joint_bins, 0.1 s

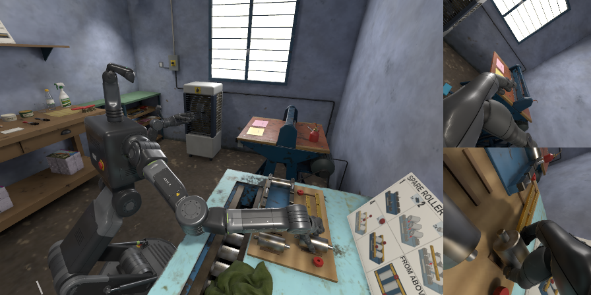R joints -16 73 39 54 97 -59 -89, 346 -803 40, 22 -45 -87, 90 44 0, 38, tips 18 21 124, 23 73 125, 6 75 125, -10 42 57, -22 41 52. L joints 21 0 0 132 15 -57 88, 522 140 259, 65 -75 10, -76 -65 4, 96, tips 15 12 123, 21 -106 124, 4 -106 125, -13 -107 122, -28 -104 102. Torso joints 261. Base. Camera -271 -939 651, 65 64 -42, 71 -70 3

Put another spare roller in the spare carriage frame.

125 130 139 136 121 120 138 62 128 128 128 128 128 128 128 128 128 128 128 128 128 128 128 128 128 128 128 128 128 128 255 128 128 128 128 128 128 128 128 128 128 128 128 128 128 128 128 128 128 128
